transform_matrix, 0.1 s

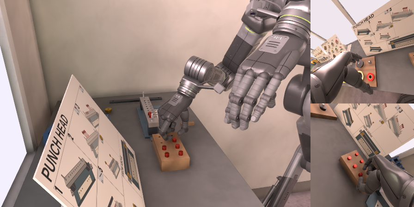R 368 -254 47, 0 0 -100, 100 1 0, 13, tips 17 27 107, 17 67 108, 6 44 74, -10 41 66, -22 39 59. L 413 25 258, 0 0 -100, -100 0 0, 96, tips 15 12 123, 21 -106 124, 4 -106 125, -13 -107 122, -28 -104 102. Base. Camera 810 281 462, -53 -75 -40, -82 58 -1
right matrix: -0.008 1.000 -0.001 0.368 1.000 0.008 -0.003 -0.254 -0.003 -0.001 -1.000 0.047; gripper: 0.013; thumb: 0.017 0.027 0.107; index: 0.017 0.067 0.108; middle: 0.006 0.044 0.074; ring: -0.010 0.041 0.066; little: -0.022 0.039 0.059
left matrix: 0.000 -1.000 -0.001 0.413 -1.000 0.000 0.002 0.025 -0.002 0.001 -1.000 0.258; gripper: 0.096; thumb: 0.015 0.012 0.123; index: 0.021 -0.106 0.124; middle: 0.004 -0.106 0.125; ring: -0.013 -0.107 0.122; little: -0.028 -0.104 0.102
base: 0.000 0.000 0.000

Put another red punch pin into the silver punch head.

right matrix: -0.007 1.000 0.000 0.368 1.000 0.007 -0.003 -0.255 -0.003 0.000 -1.000 0.045; gripper: 0.012; thumb: 0.017 0.029 0.107; index: 0.018 0.064 0.108; middle: 0.006 0.043 0.074; ring: -0.010 0.041 0.065; little: -0.021 0.039 0.059
left matrix: 0.000 -1.000 -0.001 0.414 -1.000 0.000 0.001 0.026 -0.001 0.001 -1.000 0.258
